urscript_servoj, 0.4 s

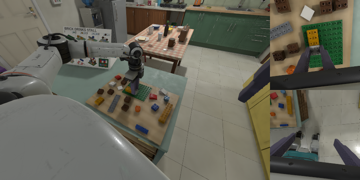R joints 137 25 -99 96 -46 97 -110, 363 -84 370, 0 0 -100, 0 -100 0, 128. L joints 84 61 -94 93 -94 81 -45, 479 358 39, 0 0 -100, 98 22 0, 31. Torso joints 371. Base. Head 41 45. Camera 131 53 512, 53 46 -71, 66 -75 0
servoj([2.3989, 0.4443, -1.7348, 1.6757, -0.8112, 1.7015, -1.9220]) # right
rq_move(0) # right
servoj([1.4605, 1.0566, -1.6328, 1.6234, -1.6384, 1.4177, -0.7786]) # left
rq_move(194) # left
set_torso([0.371])
set_base([0.000, 0.000, 0.0000])
set_head([0.7198, 0.7923])

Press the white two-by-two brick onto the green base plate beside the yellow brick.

servoj([2.3966, 0.4404, -1.7360, 1.6695, -0.8122, 1.7026, -1.9246]) # right
servoj([1.4368, 1.0466, -1.6396, 1.6056, -1.6474, 1.3929, -0.7835]) # left
rq_move(216) # left
set_base([0.000, 0.000, 0.0001])
